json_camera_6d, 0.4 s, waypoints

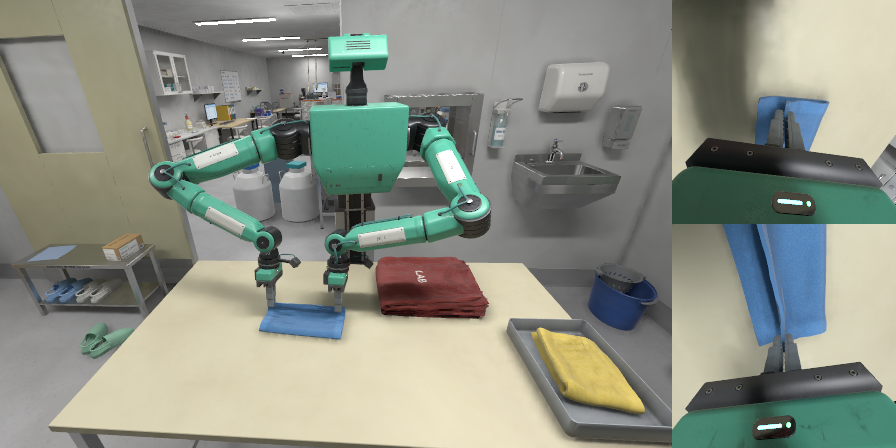R -207 251 982, 1 98 20, -14 20 -97, 4. L 8 259 952, 0 98 19, -15 18 -97, 4. Base. Camera 679, -4 -91 -42
{"right": {"position": [-0.207, 0.251, 0.982], "rotation": [0.989, 0.020, -0.144, -0.145, 0.195, -0.970], "gripper": 0.004}, "left": {"position": [0.008, 0.259, 0.952], "rotation": [0.989, 0.031, -0.147, -0.151, 0.185, -0.971], "gripper": 0.004}, "base": [0.000, 0.000, 0.000]}

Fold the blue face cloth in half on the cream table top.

{"right": {"position": [-0.204, 0.257, 0.994], "rotation": [0.989, 0.021, -0.144, -0.145, 0.169, -0.975], "gripper": 0.007}, "left": {"position": [0.009, 0.265, 0.963], "rotation": [0.989, 0.031, -0.147, -0.150, 0.151, -0.977], "gripper": 0.007}, "base": [0.000, 0.000, 0.000]}
